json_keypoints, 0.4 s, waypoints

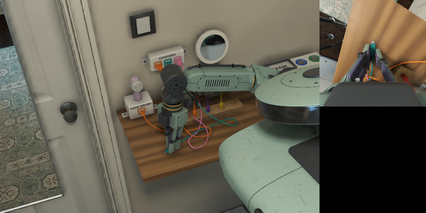R 587 141 22, -4 12 -99, 94 33 0, 13. Base. Camera -370 500 1012, 73 -26 -63, -40 -91 -9
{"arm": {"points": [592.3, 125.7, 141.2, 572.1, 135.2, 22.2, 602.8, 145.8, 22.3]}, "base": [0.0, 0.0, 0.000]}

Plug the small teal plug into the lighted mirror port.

{"arm": {"points": [571.2, 108.3, 169.5, 560.2, 121.7, 50.4, 579.7, 127.5, 51.0]}, "base": [0.1, 0.0, 0.000]}
